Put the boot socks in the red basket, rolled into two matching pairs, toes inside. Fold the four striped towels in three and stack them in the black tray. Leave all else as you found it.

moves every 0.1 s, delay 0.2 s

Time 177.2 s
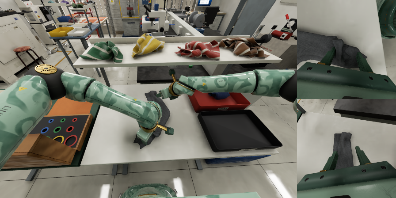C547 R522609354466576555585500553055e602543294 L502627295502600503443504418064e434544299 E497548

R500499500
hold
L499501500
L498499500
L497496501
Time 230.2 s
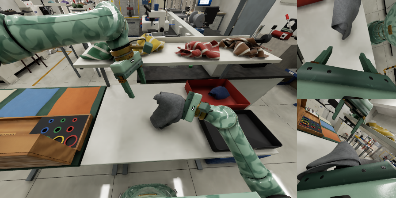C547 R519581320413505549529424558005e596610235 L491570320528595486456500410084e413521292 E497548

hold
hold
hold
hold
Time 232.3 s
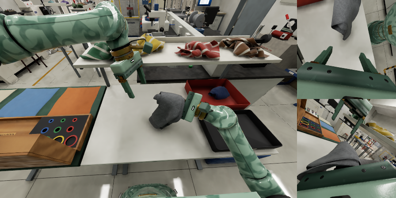C547 R519581320413504549529424558005e596610235 L491570320528595486456500410084e413521292 E497548

R495491488502493504500
R495492489502494504500
R496494491501495503500
R498496495
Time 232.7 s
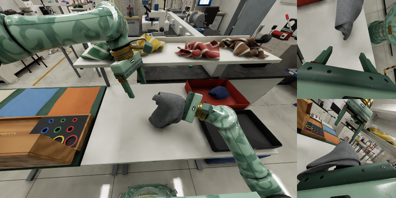C547 R517579316410500543528424559005e596610235 L491570320528595486456500410084e413521292 E497548

hold
hold
hold
hold
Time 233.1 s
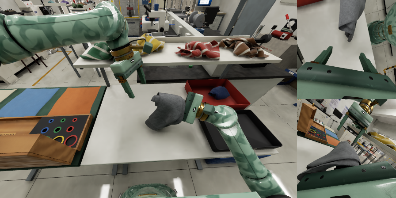C547 R516577314408497539527424559005e596610235 L491570320528595486456500410084e413521292 E497548

hold
Re510495503
R499499499e529483509
Re542471514
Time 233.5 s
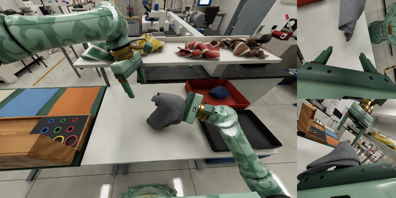C547 R516577314408497539527424559005e596610235 L491570320528595486456500410084e413521292 E497548

Re543465517
R500500499e539462519
Re532463519
Re525465518
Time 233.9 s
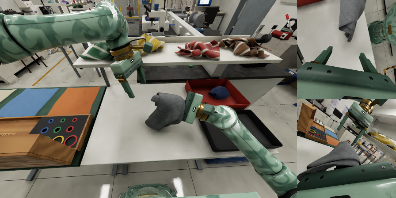C547 R516577314408497539527424559005e611600240 L491570320528595486456500410084e413521292 E497548

Re518470516
Re513475514
Re509480511
Re506484509
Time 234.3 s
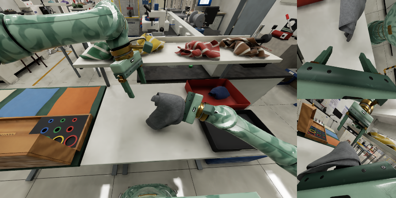C547 R516577314408497539527424559005e624583248 L491570320528595486456500410084e413521292 E497548

R499499499e504487507
Re503490506
Re503491505
hold
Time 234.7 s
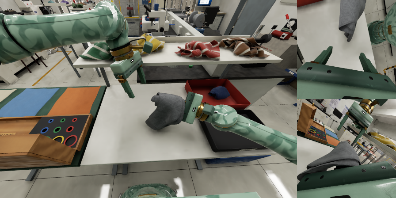C547 R516577314408497539527424559005e625578251 L491570320528595486456500410084e413521292 E497548

Re502493504
hold
Re502492505
hold
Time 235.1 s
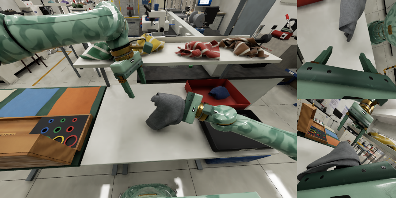C547 R516577314408497539527424559005e626575253 L491570320528595486456500410084e413521292 E497548

hold
hold
hold
hold
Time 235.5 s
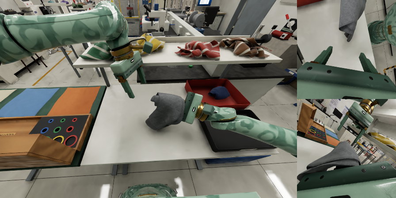C547 R516577314408497539527424559005e627573254 L491570320528595486456500410084e413521292 E497548

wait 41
Re501494504
hold
Re502492504
hold
Re502490506
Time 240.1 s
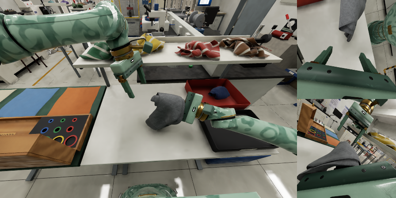C547 R516577314408497539527424559005e628571255 L491570320528595486456500410084e413521292 E497548

hold
Re502487507
Re501484509
Re501482510
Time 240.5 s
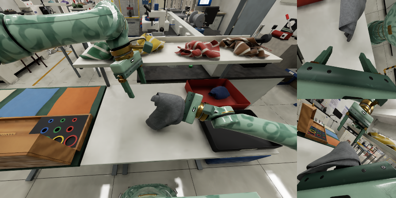C547 R516577314408497539527424559005e628568257 L491570320528595486456500410084e413521292 E497548

R499500500499499500500e500482511
Re500481511
Re500486508
R500500499
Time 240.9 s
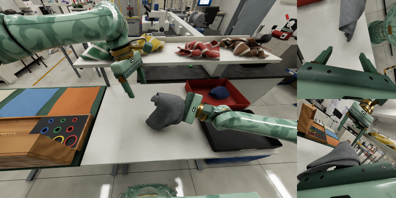C547 R516577314408497539527424559005e629561261 L491570320528595486456500410084e413521292 E497548

hold
hold
hold
hold
hold
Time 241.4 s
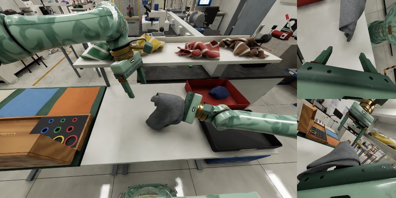C547 R516577314408497539527424560005e629558263 L491570320528595486456500410084e413521292 E497548

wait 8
R501500501500502500500
R502501504500503499500
R504503508499505498500
R505504510499506498500
R506505511499507498500
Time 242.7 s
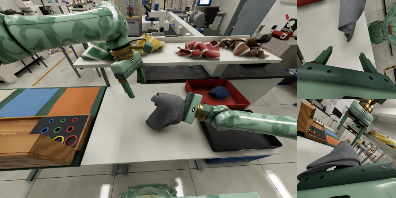C547 R516577315409498541528424559005e629559262 L491570320528595486456500410084e413521292 E497548

R506505511498507498500
R505504508498505498500
R504503505499503498500
R502501503500502499500
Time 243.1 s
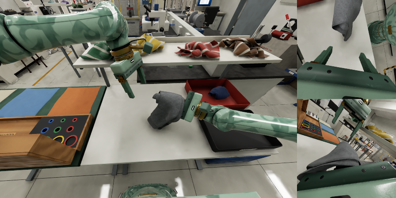C547 R519580320413502550531424558005e629561261 L491570320528595486456500410084e413521292 E497548

hold
hold
hold
hold
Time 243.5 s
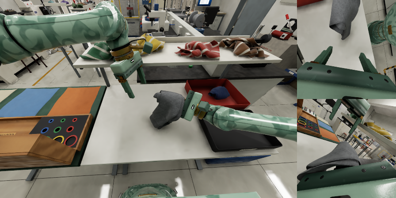C547 R519580321414503552531424557005e629560261 L491570320528595486456500410084e413521292 E497548

hold
hold
hold
R500499499485501509500
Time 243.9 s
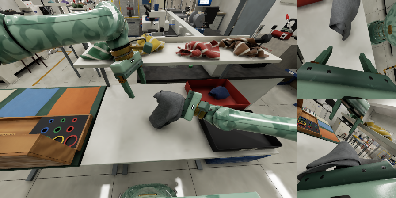C547 R519580321414503552531424557005e629560261 L491570320528595486456500410084e413521292 E497548

R500499499470501518500
R500499499464501522500
R500500500464501522500
R500500500464501522500
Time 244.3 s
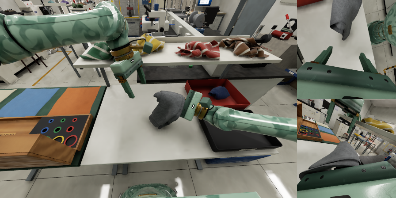C547 R519580321415503552541442571005e629561261 L491570320528595486456500410084e413521292 E497548

R500499499464501522500
R500499499464501521500
R499499499464500521500
R499499500463501522500
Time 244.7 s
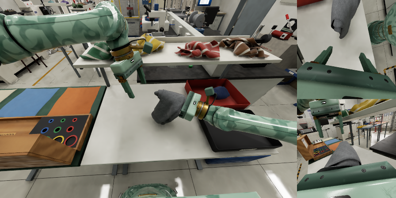C547 R519580321415503552552500585005e629564259 L491570320528595486456500410084e413521292 E497548

R500500500463501522500
R500499499464501522500
R500499499464501522500
R500499500464501522500
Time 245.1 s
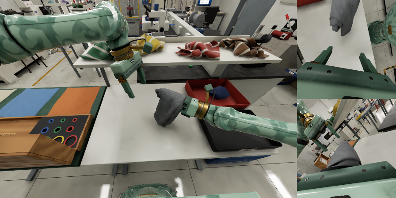C547 R519580321414503552541564564005e628568257 L491570320528595486456500410084e413521292 E497548

R500500500464501522500
R500500500464501521500
R500499499464501521500
R500499499464501522500
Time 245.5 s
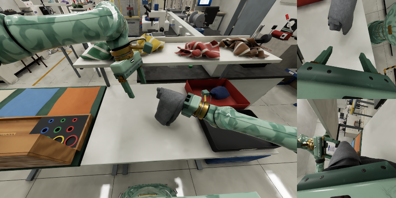C547 R519580321414503552519595526005e628570255 L491570320528595486456500410084e413521292 E497548

R500499499466501521500
R500500500478501513500
hold
hold
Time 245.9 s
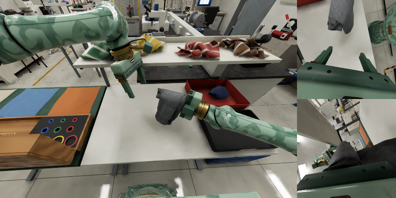C547 R519580321414503552488596475005e627572254 L491570320528595486456500410084e413521292 E497548

R500499499
hold
hold
hold
hold
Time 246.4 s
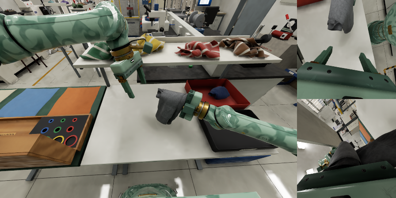C547 R519580321415503552484594469005e627572254 L491570320528595486456500410084e413521292 E497548

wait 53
R499500499499500500500
R499500499499500499500
R498501497498499497500
R498502496497499496500
R498503496497500495500
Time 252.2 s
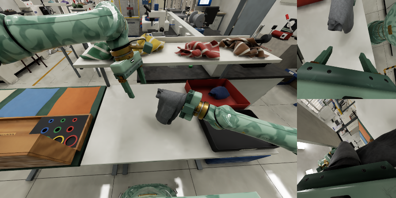C547 R519580321415505552486594468005e627571255 L491570320528595486456500410084e413521292 E497548

R498504496497500494500
R498503495496500494500
R499503496496500495500e501478511
R500502497498500496500e500483508
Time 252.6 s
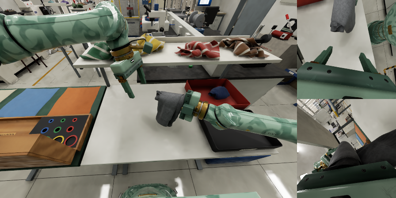C547 R518582319415513551492593464005e629563260 L491570320528595486456500410084e413521292 E497548

R500501498
R499500498499500499500
R499500499
hold
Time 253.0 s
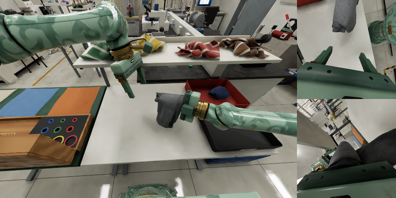C547 R518583318416518551496592461005e629556263 L491570320528595486456500410084e413521292 E497548

hold
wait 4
R500500499487502507500e500497501
R500500499474505515500e500496502
R500499500468507519500e501497501
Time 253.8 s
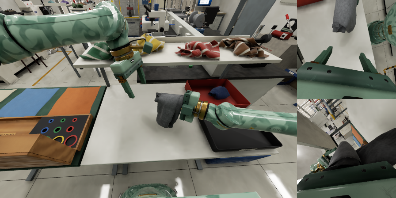C547 R518583318416519551495591459005e629556263 L491570320528595486456500410084e413521292 E497548

R500499500467507519500e500498501
R500499500468507519500e500498501
R500500499468507519500e500498501
R500500499468507519500e500498501
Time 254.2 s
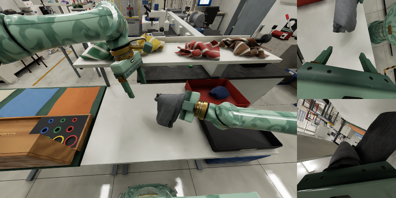C547 R518582318416519550469559425005e629554264 L491570320528595486456500410084e413521292 E497548

R500499499468507519500
R500499500468507519500e500500500
R500499500468507519500e500498501
R500499500467507519500
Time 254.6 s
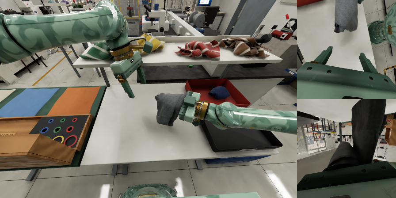C547 R518582318416519551452516414005e629554264 L491570320528595486456500410084e413521292 E497548

R500500499467507519500e500500500
R500500499468507519500e501498500
R500499499468507519500
R500499500468507519500
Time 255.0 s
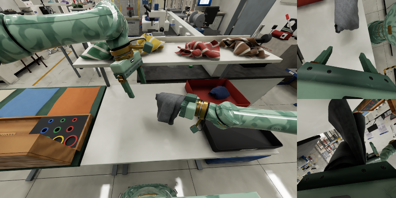C547 R518582318416519550446462425005e629554264 L491570320528595486456500410084e413521292 E497548

R500500500467508519500
R500499499467507519500
R500499499468507519500
R500499499468507519500
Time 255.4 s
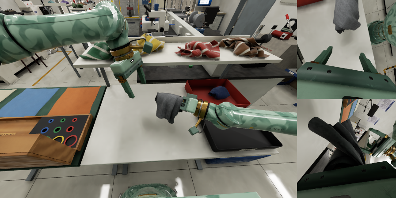C547 R518582318416519551459416464005e629556263 L491570320528595486456500410084e413521292 E497548

R500499500470507518500
R500499500481504512500
hold
R500500499
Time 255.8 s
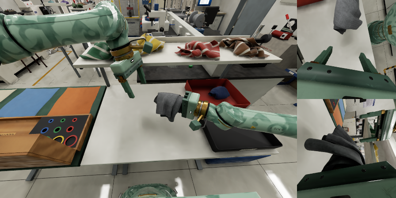C547 R518582318416519551481402505005e629559262 L491570320528595486456500410084e413521292 E497548

hold
hold
hold
hold
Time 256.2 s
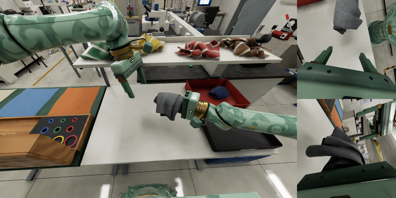C547 R518583318416518551485402510005e629559261 L491570320528595486456500410084e413521292 E497548

hold
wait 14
L502503500
L504507501501501501500
L508513502501502502500
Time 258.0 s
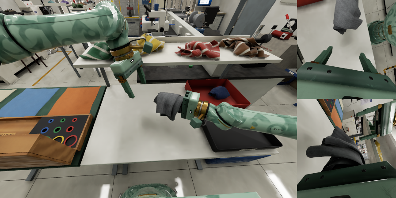C547 R518583318416518551485402510005e629559261 L491570320528595486456500410084e413521292 E497548

L512518502502502503497
L514522502502502504500
L514523503503502504500
L514524503503503504500
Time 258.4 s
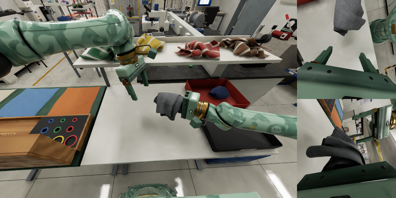C547 R518583318416518551485402510005e629559261 L494575321525596487454500411082e417524294 E497548

L515523503502503504500
L515521502502502504500
L515518501503502503497
L515512499
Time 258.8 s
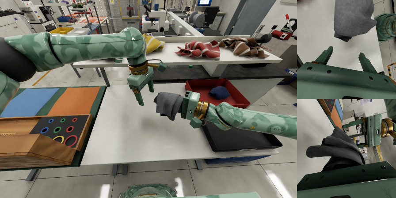C547 R518583318416518551485402510005e629559261 L501585322518598489450500413081e425528297 E497548

L516506497
L516501495500500500500
L516499494
L516498494
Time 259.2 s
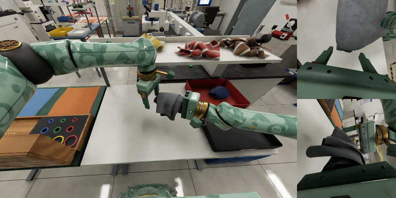C547 R518582318416518551485402510005e629559261 L507591322515598491449500414081e432531298 E497548

L514498494
L511498496
L507499497
hold
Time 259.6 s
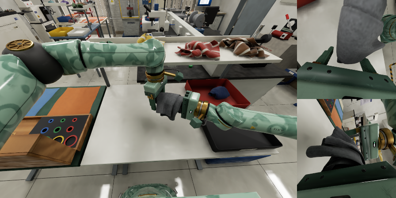C547 R518583318416518551485402510005e629559261 L514591320515598491449500414078e438530299 E497548

hold
hold
hold
hold
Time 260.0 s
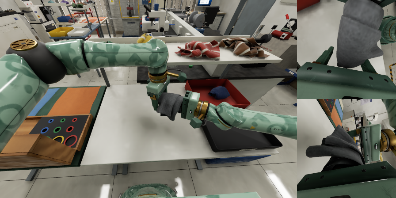C547 R518583318416518551485402510005e629559261 L515591319515598491449500414078e439530299 E497548

L500499500500500500484
hold
hold
L500500499
L500500499500500500484
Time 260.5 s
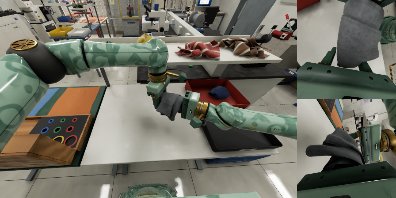C547 R518583318416518551485402510005e629559261 L515590320515598491449500414062e439530299 E497548

hold
hold
hold
L500499499500500500490
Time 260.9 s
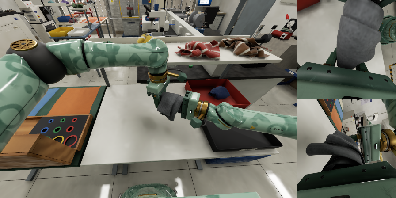C547 R518582318416518551485402510005e629559261 L515591319515598491449500414047e439530299 E497548

L501499499500500500490
L501499500500500500494
hold
hold
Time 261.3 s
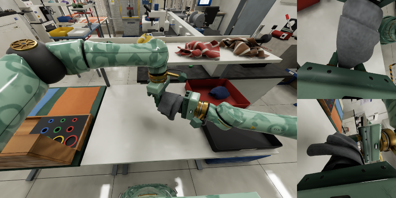C547 R518582318416518551485402510005e629559261 L516591319515598491448500414037e440530299 E497548

hold
L500499500500500500490
L501499500500500500490
L501499500500499500490
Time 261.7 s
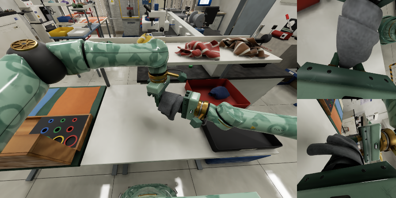C547 R519582319416518551485402510005e629559261 L515591319515598491448500414025e440530299 E497548

hold
hold
L502499499501500500500
L502499499501500500490
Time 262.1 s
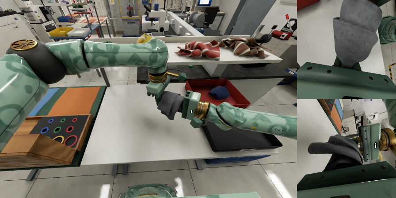C547 R519582319416518551484402510005e629559261 L515591319515598491449500414019e439530299 E497548

L502499499500500500490
L503498499500500499492
L503499499500500499492
L503499499500500500493
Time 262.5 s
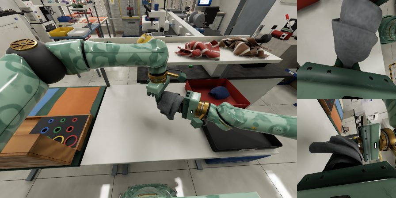C547 R519582318416519551484402510005e629559261 L515591320515598491449500414014e439530299 E497548

L502499499500500500493
L503499498500500500493
L503499498
hold
hold
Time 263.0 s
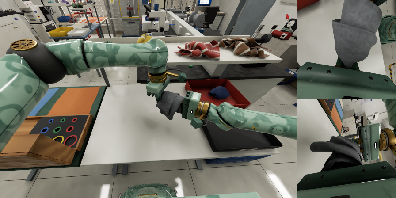C547 R519583318416519551484402510005e629559261 L515591320515598491448499414012e440530299 E497548

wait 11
L503498499
hold
hold
hold
hold
hold
R496500499499499501510 L502499499
R496499499499499500508 L501499499
R497499500500500500500 L500500499500500499495
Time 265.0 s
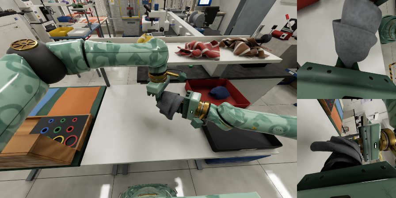C547 R519582318416519551484402510008e629559260 L515590320514599491448499414011e440530299 E497548

R497499500 L500500499500500499495
L500501499501500500495
hold
L501500499
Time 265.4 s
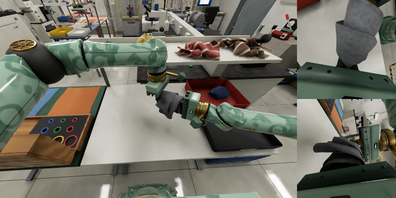C547 R518582318416519551484402510013e629559261 L515590320515598491449500414009e439531299 E497548

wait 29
R497501497 L496503498e497498500
R496504495 L491506498
R496505494 L488508498500500500500
R497504493 L487508499
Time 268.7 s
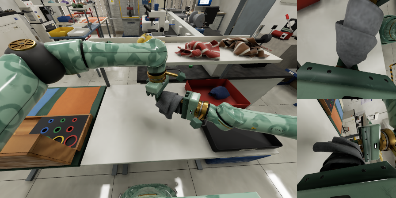C547 R518583318416519551484402510013e629560261 L514591320515598491449500414008e437530299 E497548

R498505493 L487508499
R498505493 L487508499
R498506493 L488508499
R497505493 L488508499
